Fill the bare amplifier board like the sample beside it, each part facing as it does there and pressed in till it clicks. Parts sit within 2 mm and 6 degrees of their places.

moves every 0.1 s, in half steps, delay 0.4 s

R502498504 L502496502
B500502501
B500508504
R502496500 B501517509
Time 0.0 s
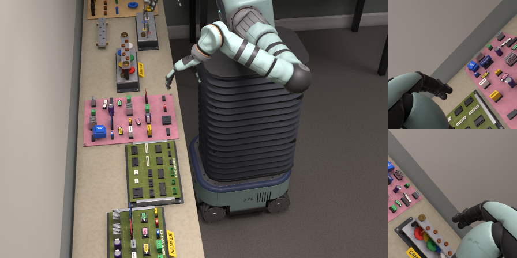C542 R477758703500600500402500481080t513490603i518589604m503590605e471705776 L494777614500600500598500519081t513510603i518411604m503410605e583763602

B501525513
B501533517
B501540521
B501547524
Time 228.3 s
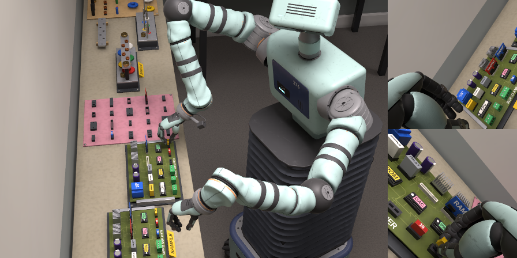C542 R481828599492600500401492488000t514534605i520547605m506546605e492726643 L497784474500600500599500487010t513472605i518449605m504449606e582772490

R499496460500492500500 L538496467498490500500 B496500478
R499496462500492500500 L536496469500492500500 B496501479
R502498466498492500500 L534496472500492500500 B496501481
R502498470498494500500 L532496472500494500500 B496500483
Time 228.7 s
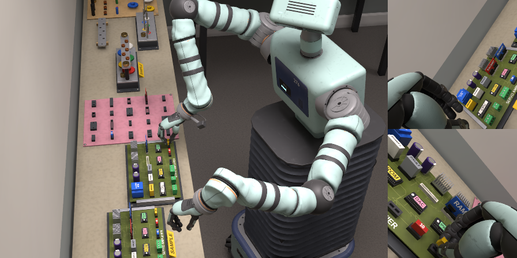C542 R481828599492600500401492487000t514534605i520547605m506546605e496727647 L497784474500600500599500486010t513472605i518449605m504449606e582772489

R500498472500494500500t500516494 L528498476500494498500 B497500484
R500496476500494500500 L525496482500494498500 B497500486
R499498480500494500500 L519496485500496500500 B497500488
R501498484 L517496487500496500500 B498500490
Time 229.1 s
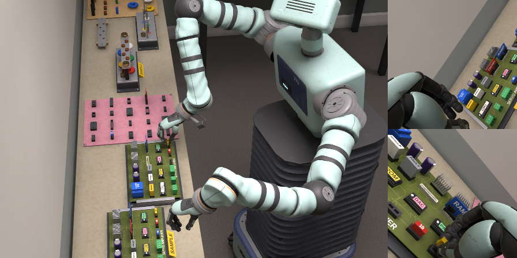C542 R481828599493600500401493487000t514534605i520547605m506546605e500728649 L497784474499600500599501487010t513472605i518449605m504449606e582772488

R501496490498498500500 L515496491 B499500493
R500496494498498500500 L510498495500498500500 B499500495
R500498498 L504496498
hold
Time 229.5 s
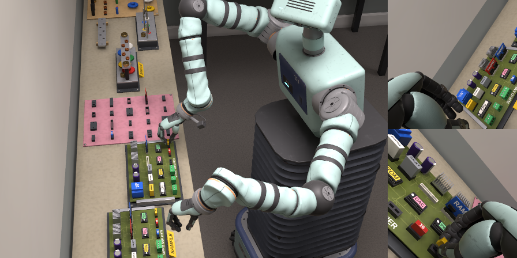C542 R481828599493600500401493487000t513534605i520547605m506546605e503729651 L497784474500600500599500486010t513472605i518449605m504449606e582772488

L502496504
hold
hold
hold
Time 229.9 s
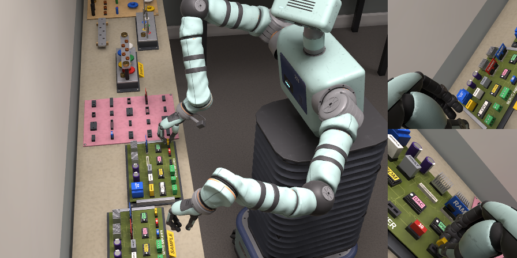C542 R481828600493600499401493488000t513534605i520547605m506546605e504730652 L497784474500600500599500487010t513472605i518449605m504449606e582772488

R502498504502494498500
R504498504504490496500
R502498504502494498500
R502500504
R502504502
R502506502
